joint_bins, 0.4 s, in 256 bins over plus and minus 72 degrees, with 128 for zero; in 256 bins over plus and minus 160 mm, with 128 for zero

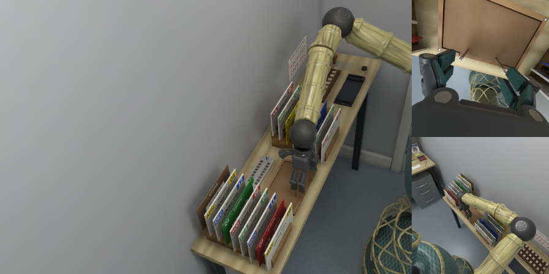R joints 116 1 79 108 -68 -73 -80, 489 265 84, -1 0 -100, 1 -100 0, 100. Torso joints 457. Base. Camera 105 1182 1317, 47 -54 -70, -84 -52 -17

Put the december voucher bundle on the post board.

138 127 131 119 141 123 158 228 129 128 128 128
